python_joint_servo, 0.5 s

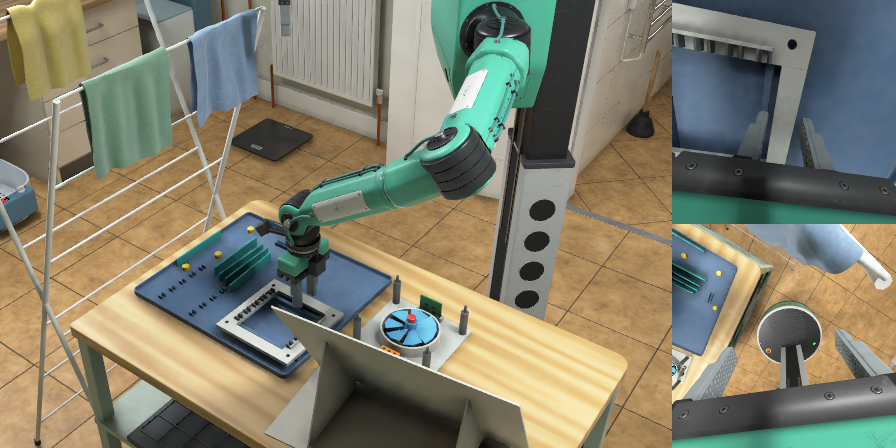R joints 108 25 -86 105 -71 97 -98, 500 -38 1297, 0 0 -100, 0 -100 0, 110. L joints 84 70 -120 104 78 -56 -2, 478 445 894, -1 0 -100, -65 -76 1, 36. Torso joints 780. Base. Camera 503 1781 2018, -5 -82 -58, -100 6 1
right.servo_j([1.885, 0.434, -1.498, 1.829, -1.243, 1.692, -1.716])
right.gripper.move(0.110)
left.servo_j([1.464, 1.215, -2.089, 1.813, 1.362, -0.984, -0.041])
left.gripper.move(0.036)
torso.move(0.780)
base.move(0.000, 0.000, 0.000)

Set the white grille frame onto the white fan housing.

left.servo_j([1.450, 1.216, -2.081, 1.810, 1.351, -0.972, -0.037])
left.gripper.move(0.014)
base.move(0.000, 0.000, -0.001)
